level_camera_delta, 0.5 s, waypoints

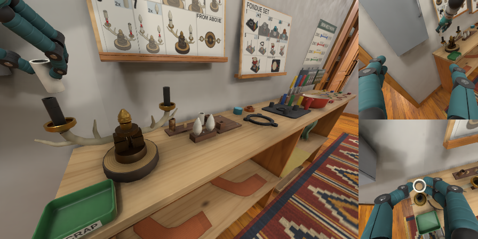R -232 2 217, -21 68 70, 96 1 28, 18, tips 0 -17 145, 12 18 146, -12 18 147. L -416 -84 -256, -6 20 98, 91 41 -3, 126, tips 0 75 145, 12 -74 147, -12 -74 147. Base. Head -29 25. Camera 1071, 0 42 91, 100 0 0

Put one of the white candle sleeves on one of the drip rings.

R507505472495501494485t500508497i500493498m500492497 L500500500 B500500500
